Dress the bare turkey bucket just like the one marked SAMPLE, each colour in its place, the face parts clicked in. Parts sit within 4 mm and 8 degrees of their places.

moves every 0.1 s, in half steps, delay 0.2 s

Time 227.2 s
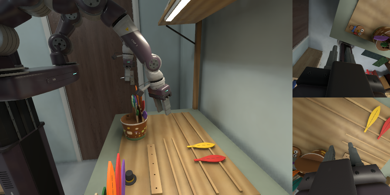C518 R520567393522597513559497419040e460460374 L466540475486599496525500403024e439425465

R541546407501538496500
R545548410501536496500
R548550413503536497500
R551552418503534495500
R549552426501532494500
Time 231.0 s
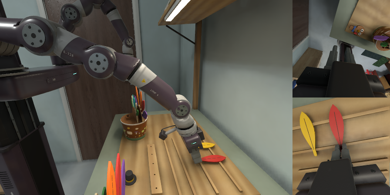C518 R543599355531595501505500400008e468504354 L466540475486599496525500403024e439425465

R470422532497486485500 L497488489495452495500
R454412546496482481500 L497484485493444494500
R446410551496480481500 L496480483491440496500
R447414549498480483500 L497478481488440497500
R448420545497480485500e432434516 L499480479488444499500e489494502
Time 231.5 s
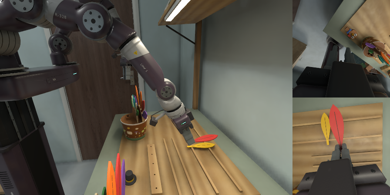C518 R537581363543590503515496401008e468479357 L466538473493599488560495420024e436422465

R448424543498480483500e401462509 L499480477487446501500e487488501
R443420540498480481500e382476502 L498476475485446503500e485488501
R442424537498482481500e383482498 L497476477485448504500e487488501
R454446528499486485500e412492497 L496484483488462505500
R472466514498490489500 L497490487491476504500
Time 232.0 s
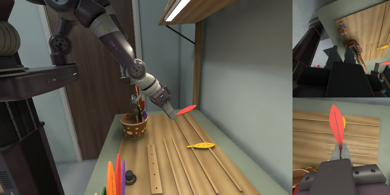C518 R523559374557582509531489406008e447461361 L466532467501597475592489463024e431418465

R479476511498492491500e473480500 L500492490493480502500e496500501
R478474513500492492500e481472502 L502492492493482502500e496496501
R476474513500492492500e481474502 L498492491493482502500e496498501
R472470512500492492500e477474501 L496490491493480502500e494498501
R452454519500486482500e465458500 L496484485490468508500e492496500
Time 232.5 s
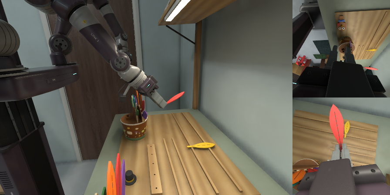C518 R515550378564576514538485409008e432456361 L466530464504595468598491485024e429417466

R430440526499480471500 L497478479483454512500
R415444535497474462500 L496476476478448515500
R409456544496468456500e471466509 L497478477477446519500e493498502
R413476559497464452500 L499482479476448521500e498498508
R420496573497462452500 L500484482476450521500
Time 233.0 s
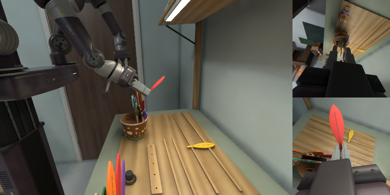C518 R499537385577559524547472416008e421445360 L465525459509590458597502523024e426416466

R432514586501460455500 L501488488481460518500
R441526597504460460500 L501494494486470515500
R452530604505462464500e542586574 L499498498492484508500
R456532605506464466500e536586579 Le499502504
R462530606505468470500e530584579
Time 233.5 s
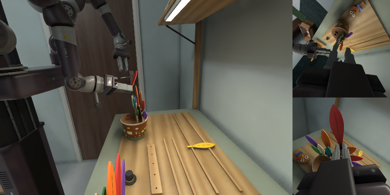C518 R481539407582527551557451435008e425453372 L466522456512584447580524555024e426416468

R467526603507470473500e514580569 Le503498503
R473522586508476475500e503572548 L499498498500500500500e501498502
R481514561507484479500 Le503498503
R489510530503490486500
hold
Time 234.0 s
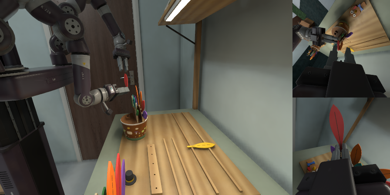C518 R473546433570504571558439446008e430474390 L466522456512584447579524556024e426416468

hold
hold
hold
hold
L496498499
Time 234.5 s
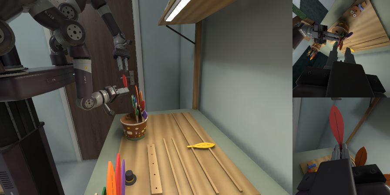C518 R472547436568500573557437447008e430478392 L466522456512584447579524556024e426416468

hold
R499498498 L495498497
hold
hold
hold
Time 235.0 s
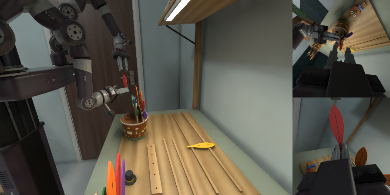C518 R472547436568500573557437447008e430478392 L466522456512584446579524556024e426416468

L498506491
L497516485
L497526479
L498530475
L497526477
L496520483
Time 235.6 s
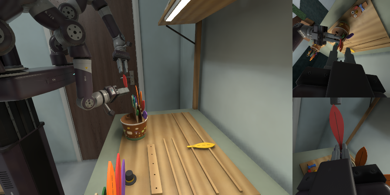C518 R472547436568500573557437447008e430478392 L466526454512584446579525556024e428418468

L496512491
L497504495500498500476
hold
hold
hold
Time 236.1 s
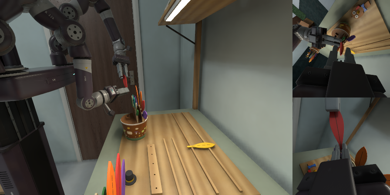C518 R472547436568500573557437447008e430478392 L466531450512584446579525556015e431420468

R499500498500500500516
hold
hold
hold
R495496495 L499496498502500499500
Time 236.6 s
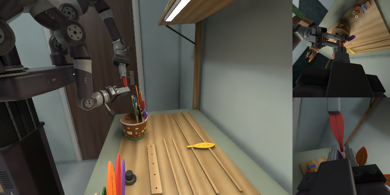C518 R472547436568500573557437447024e430478392 L466531450512584446579525556002e431420468

R486494482499502504500 L501486506503502495500
R479486466497504512516 L506480510504508491500
R496462450494510523500 L529502491510522486500
R525442438494518534500 L554532464513536481500
R560442432495526536500 L565552446514540477500
